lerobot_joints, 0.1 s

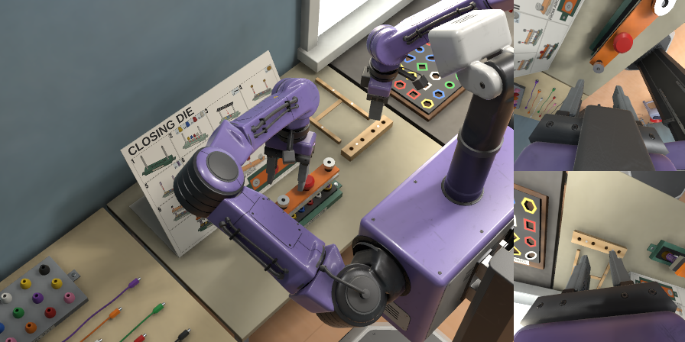R joints 141 48 20 120 -56 -62 33, 429 -278 131, 1 0 -100, -50 87 0, 36. L joints 120 18 62 107 -32 -97 45, 396 60 204, -12 22 -97, -87 -50 0, 55. Torso joints 700. Base. Camera -234 704 1496, 43 -39 -81, -69 -72 -2
{"right_j1.pos": 140.8, "right_j2.pos": 48.3, "right_j3.pos": 20.3, "right_j4.pos": 120.5, "right_j5.pos": -55.6, "right_j6.pos": -61.8, "right_j7.pos": 33.0, "right_grip.pos": 39, "left_j1.pos": 120.2, "left_j2.pos": 18.2, "left_j3.pos": 62.1, "left_j4.pos": 106.8, "left_j5.pos": -32.0, "left_j6.pos": -97.3, "left_j7.pos": 44.7, "left_grip.pos": 59, "t1.pos": 700.0, "forward.pos": 0.0, "left.pos": 0.0, "turn_left.pos": 0.0}

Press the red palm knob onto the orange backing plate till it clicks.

{"right_j1.pos": 140.9, "right_j2.pos": 48.4, "right_j3.pos": 20.2, "right_j4.pos": 120.5, "right_j5.pos": -55.6, "right_j6.pos": -61.9, "right_j7.pos": 32.9, "right_grip.pos": 39, "left_j1.pos": 122.7, "left_j2.pos": 28.1, "left_j3.pos": 59.3, "left_j4.pos": 114.2, "left_j5.pos": -34.3, "left_j6.pos": -98.3, "left_j7.pos": 42.7, "left_grip.pos": 59, "t1.pos": 699.1, "forward.pos": -0.1, "left.pos": 0.0, "turn_left.pos": 0.0}
